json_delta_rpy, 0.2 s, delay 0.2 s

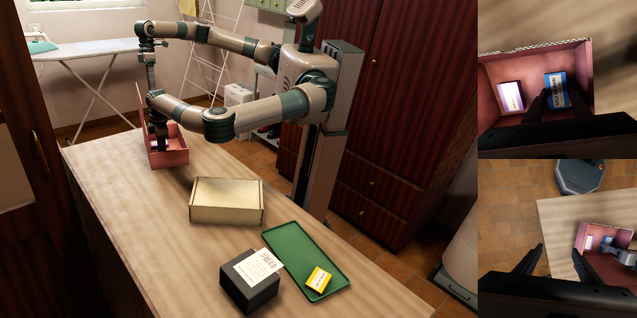R 701 -210 202, -3 17 -99, -15 97 17, 75. L 672 101 19, 0 0 -100, -15 99 0, 51. Base. Camera 634 1255 767, -21 -81 -55, -98 21 6

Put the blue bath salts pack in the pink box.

{"left": {"position": {"x": -0.4, "y": 1.7, "z": -0.1}, "grip": 0.38}}
